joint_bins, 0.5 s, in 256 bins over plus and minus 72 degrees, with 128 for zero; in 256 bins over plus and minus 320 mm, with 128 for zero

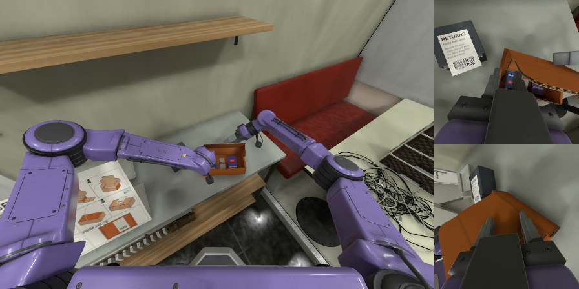R joints 73 25 98 51 -29 -82 4, 622 -62 116, -10 75 -65, 50 -53 -69, 56. L joints 103 26 61 115 -108 -83 135, 528 62 132, 65 4 -76, 13 -99 6, 30. Torso joints 830. Base. Camera 128 0 682, 65 0 -76, 0 -100 0

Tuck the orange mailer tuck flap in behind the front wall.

128 128 128 127 128 127 128 151 146 128 147 129 180 119 105 81 128 128 128 128
